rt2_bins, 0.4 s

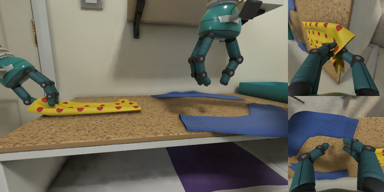R 455 -221 881, 0 0 -100, -2 100 0, 36, tips 0 -27 146, 12 26 146, -12 26 147. L 585 207 809, 0 -67 -74, -1 74 -67, 0, tips 0 7 147, 12 -5 148, -12 -5 148. Base. Camera 180 -13 898, 97 -14 -19, -15 -99 0

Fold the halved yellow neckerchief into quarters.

0 128 128 128 128 128 128 181 128 128 128 128 128 128 128 128 128 128 112 153 177 130 128 255 128 128 128 128 128 128 128 128 128 128 128 128
